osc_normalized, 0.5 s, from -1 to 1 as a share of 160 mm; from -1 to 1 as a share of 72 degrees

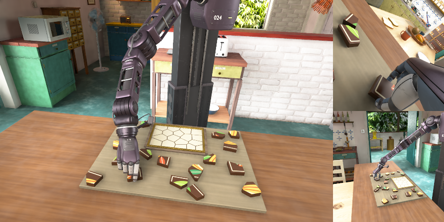R 470 -487 27, 0 0 -100, 99 -16 0, 23, tips 13 15 104, 12 63 105, 5 37 58, -8 34 52, -17 33 47. Base. Camera 926 -572 497, -81 33 -48, 35 93 4

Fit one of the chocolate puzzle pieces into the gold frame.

[-0.027, 0.051, 0.181, -0.001, 0.000, -0.007, 0.79, 0.000, 0.000, 0.000, 0.000, 0.000, 0.000, 0.000, 0.000, -0.019, 0.001, -0.001, -0.013, -0.004, 0.000, -0.013, 0.000, 0.000, 0.000]
